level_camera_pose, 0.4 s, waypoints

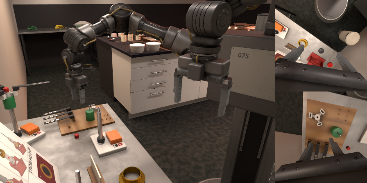R -280 422 914, 0 100 0, 76 0 -65, 54. L 155 242 493, 0 100 0, 76 0 -65, 110. Base. Camera 522, 0 39 92, 100 0 0
R430606478500600500576500435054 L539560373500600500576500435110 B500500500

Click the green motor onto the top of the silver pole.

R441599472500600500597500475054
